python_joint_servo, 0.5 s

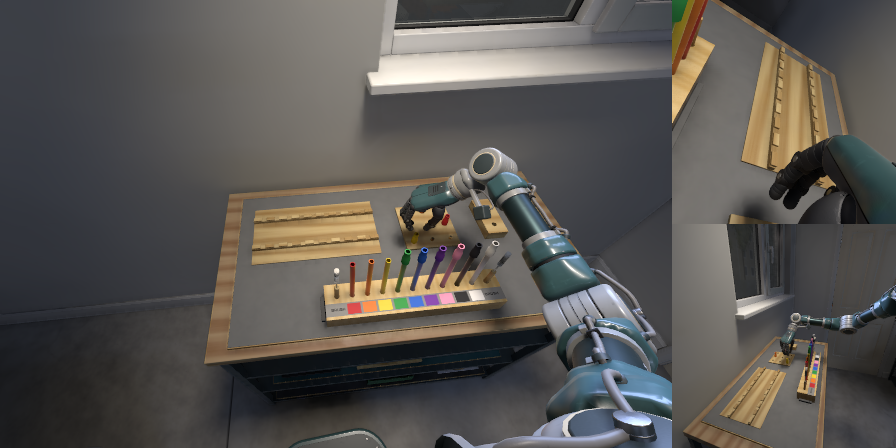R joints 31 43 -19 71 81 -80 -69, 552 -307 107, 0 1 -100, 37 93 0, 23, tips 15 28 124, 24 66 125, 6 66 125, -10 40 66, -22 40 59. Torso joints 822. Base. Head -10 52. Camera 128 -18 716, 60 -10 -79, -17 -98 0
arm.servo_j([0.534, 0.759, -0.337, 1.244, 1.420, -1.398, -1.212])
arm.gripper.move(0.023)
arm.move_thumb(0.015, 0.028, 0.124)
arm.move_index(0.024, 0.066, 0.125)
arm.move_middle(0.006, 0.066, 0.125)
arm.move_ring(-0.010, 0.040, 0.066)
arm.move_little(-0.022, 0.040, 0.059)
torso.move(0.822)
base.move(0.000, 0.000, 0.000)
head.move(-0.176, 0.908)

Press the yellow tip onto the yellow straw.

arm.servo_j([0.579, 0.723, -0.360, 1.123, 1.410, -1.401, -1.317])
arm.move_thumb(0.015, 0.027, 0.124)
arm.move_little(-0.021, 0.040, 0.058)
